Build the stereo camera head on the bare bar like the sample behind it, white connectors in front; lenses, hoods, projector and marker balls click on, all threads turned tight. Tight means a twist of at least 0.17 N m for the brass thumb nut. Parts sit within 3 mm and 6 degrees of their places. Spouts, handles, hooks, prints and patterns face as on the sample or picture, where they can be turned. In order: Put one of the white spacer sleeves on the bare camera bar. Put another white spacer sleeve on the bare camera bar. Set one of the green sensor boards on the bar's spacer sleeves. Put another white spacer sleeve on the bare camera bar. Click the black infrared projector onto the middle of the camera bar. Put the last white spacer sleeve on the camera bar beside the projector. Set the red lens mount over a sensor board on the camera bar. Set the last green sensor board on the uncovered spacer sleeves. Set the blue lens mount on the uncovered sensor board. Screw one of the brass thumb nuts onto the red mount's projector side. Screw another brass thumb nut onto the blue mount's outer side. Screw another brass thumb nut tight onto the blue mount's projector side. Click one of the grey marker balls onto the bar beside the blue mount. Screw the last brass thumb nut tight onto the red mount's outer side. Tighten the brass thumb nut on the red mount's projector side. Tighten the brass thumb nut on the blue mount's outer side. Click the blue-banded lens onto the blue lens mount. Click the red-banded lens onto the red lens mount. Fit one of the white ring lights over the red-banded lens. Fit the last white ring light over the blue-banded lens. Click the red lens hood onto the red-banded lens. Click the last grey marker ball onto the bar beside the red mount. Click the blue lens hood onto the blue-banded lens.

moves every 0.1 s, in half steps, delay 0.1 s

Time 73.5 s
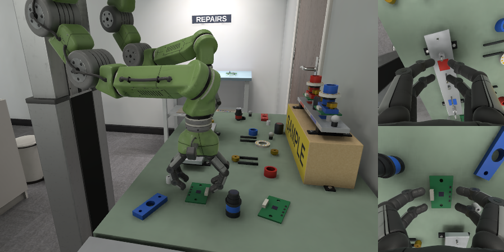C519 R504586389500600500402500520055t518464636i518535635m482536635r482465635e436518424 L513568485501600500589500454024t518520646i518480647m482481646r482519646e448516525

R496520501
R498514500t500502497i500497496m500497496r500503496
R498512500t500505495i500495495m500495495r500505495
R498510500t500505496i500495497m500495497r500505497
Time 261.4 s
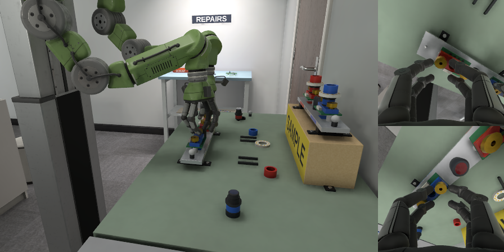C519 R509569445509599492569500573029t518478646i518523647m482523646r482478646e430524436 L512569487491600495548500412029t519523647i518478647m482478646r482522647e448514522

R505498513500382500500 L510498489497380503500
R501498514500382500500 L513498493498380500500
R500498516500380500500 L513498495498380500500
R495498515500380500500 L514498497500380500500
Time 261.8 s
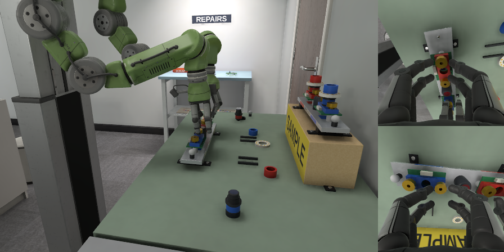C519 R510569448512599502488500599029t518478646i518523647m482523646r482478646e429523436 L515569485498599488598500481029t519523647i518478647m482478646r482523647e447518523

R493498514500380500500 L515500501502378501500
R489500513500380500500 L513500505502378501500
R486500511500380500500 L512500507504380501500
R485498508500382500500 L511500510505380505500
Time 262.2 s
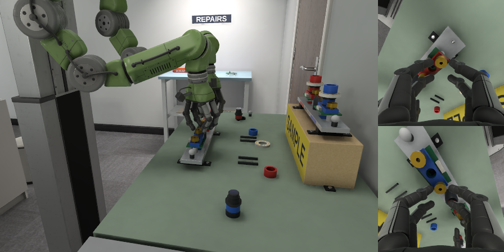C519 R508569451506599510415500553029t518478646i518523647m482523646r482478646e430522435 L519569486506600493576500565029t519523647i518478647m482478646r482523647e446521523

R482498504500380500500 L509500512503380505500
R482500500500380500500 L506502515501380506500
R483500498500380500500 L502500518501380506500
R485498495502380500500 L498500517499380506500
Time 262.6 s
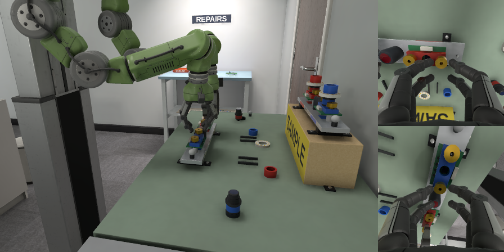C519 R505569452497599512402499480029t518478646i518523647m482523646r482478646e431519435 L520569488505600499509501600029t519523647i518478647m482478646r482523647e448521522

R486498493502380500500 L491502516497378507500
R487500489500380500500 L490500517497380505500
R489500486500380498500 L487500515497380503500
R492502485500380498500 L484500510497380503500
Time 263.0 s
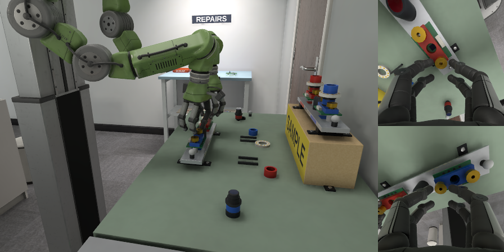C519 R502569449488599505464500407029t518478646i518523647m482523646r482478646e433514436 L519570492501600500421501561029t519523647i518478647m482478646r482523647e449523522

R494502485500386500500t500503500i500496500m500497500r500503500 L483502506499386502500t500495500i500504500m500503501r500496500
R497500488500406500500t500504500i500495500m500496500r500504500 L484502504500406500500t500494500i500505500m500504501r500495500
R500500492500440500500i500495500r500504500 L488502501502440500500i500505500m500505500r500495500
R500500500500498500500t501503500i500496500m500496500r500504500 L496500501500498500500t500497499i500503499m500503499r500497499
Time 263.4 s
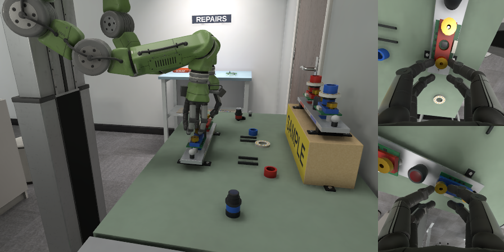C519 R502569446488599496530500405022t518481646i518519647m482520646r482481646e433511436 L516570493500600500400500498021t519518647i518481647m482482647r482518647e447525523

R497500507500552500500i500496498m500497499r500503499 L506500499500552500500t500494497i500508497m500508497r500493497
R499500513500590500500t500506498i500488496m500490497r500510497 L514500497500590500500t500492496i500512495m500510496r500490496
R499500515500612500500t500512495i500482492m500484493r500516493 L515498492502612500500
R504498516500620500500t500512495i500481492m500485494r500515494 L512498489501620498500t500490496i500514495m500508497r500492497
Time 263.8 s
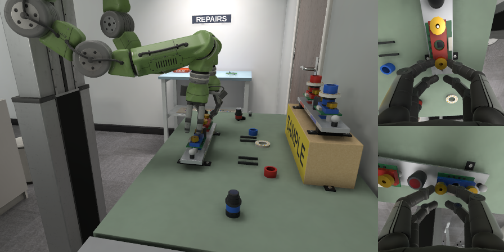C519 R502569449488599503474500404019t518482646i518517646m482510643r482491643e433514436 L518570493500600500415500552018t519517646i518483646m482491643r482510643e449524522

R508498515500622500500t500514495i500480493m500489496r500511496 L509496486501622498500t500489496i500515495r500494498
R509498512500620500500m500493498r500507498 L507496484503622495500t500488496m500505498
R510498508500622498500t500512496i500481493m500494498r500506498 L502498483503622493500t500489497m500503499
R512498506500622500500t500511496i500483493m500496498r500504498 L498496482500620492500t500491497i500513496m500501500r500499500
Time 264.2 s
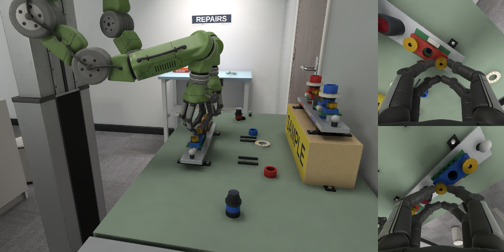C519 R505569452495599511408500460018t518483646i518517647m482506642r482494643e432518435 L520570489504600500488500599018t519516646i518483646m482494642r482507642e449522521

R513500501500622500500t500508497i500487495m500499500r500501500 L494498483498620492500t499492498i500511497m500499501r500501501
R514500497500620500500t500507498i500491497m500503501r500497501 L490498484497620495500t499494498i500508498m500497502r500504502
R513500495500620500500t500505498i500493498m500505502r500495502 L487498487497620495500t500496499i500506498m500495502r500505502e489490507
R510500491500622500500t500504499i500495499m500505502r500495502 L485498489495622495500i500504499m500494502r500506502e491488506
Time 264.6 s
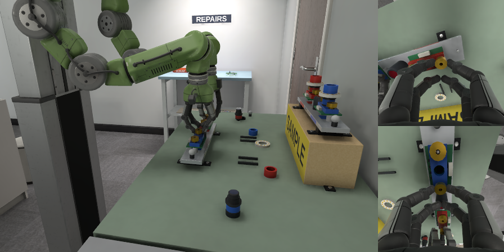C519 R508569452505599511411500546019t518482647i518517647m482509643r482492644e430522435 L519570486506600493569501572019t518517647i518482647m482491644r482510644e446521523

R509500488500622500500m500504502 L484498491495622497500t500497499i500503499r500505502e497490505
R505500487500622500500i500494498m500502501 L481500496498620499500m500496501r500504501e502490501
R503500485500622500500 L482500500498620499500t500498499i500503499r500503501e506486499
R500500484500622500500i500495498m500501500r500498500e500502502 L482498502500622500500i500502499m500497500e510482498
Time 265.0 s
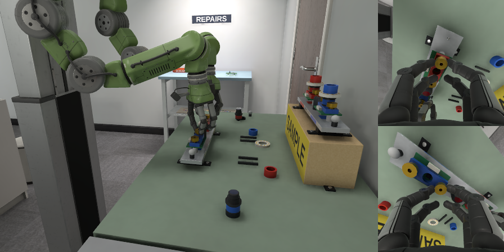C519 R510569449512599504469500595020t518482647i518517647m482512645r482489645e428523435 L516570485500599488600500502020t519518647i518482647m482486646r482515646e446519523

R496500484500622500500m500502500e505508503 L482498504502622500500t500497499i500503499m500499500e511482495
R492500485500620500500e505510503 L483500508501620498500t500494498i500506498m500503499r500497499e509480494
R489500486500620500500i500494498m500500499r500501500e511504504 L486500511501622498500t500492497i500510496m500507497r500493497
R485500489500622500500t501506498i500491497m500497499r500503499 L489498515503622495500t499491497i500511496m500507497r500493497
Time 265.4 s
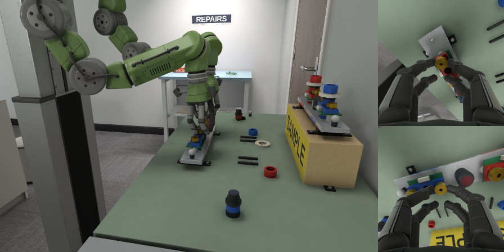C519 R510569445510599493555500584020t518482647i518518647m482514645r482487645e429524436 L513570486492599493565500424020t519518647i518482647m482486645r482514646e448516522

R484500491500622500500t501507497i500489496m500495498r500505498 L491500516503622493500
R482500494500622500500 L495500515501622494500i500510497m500502500
R481500498500620500500 L498498517499620494500t500493498i500509497m500500501
R482498502500620500500i500488497m500498500 L502500518498620492500t500494498i500509497m500499501r500501501
